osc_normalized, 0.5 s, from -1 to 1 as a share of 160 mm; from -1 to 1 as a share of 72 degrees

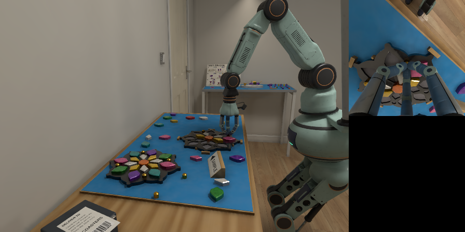R 366 127 50, 0 0 -100, -13 99 0, 2, tips 0 -8 147, 8 5 147, -9 4 147. Base. Camera 359 1228 433, 24 -94 -26, -97 -24 -3

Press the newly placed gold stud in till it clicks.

[-0.003, 0.001, -0.086, 0.000, 0.000, 0.000, 0.99, 0.000, 0.027, -0.020, -0.033, -0.020, -0.028, 0.038, -0.021, -0.028, 0.000, 0.000, 0.000]
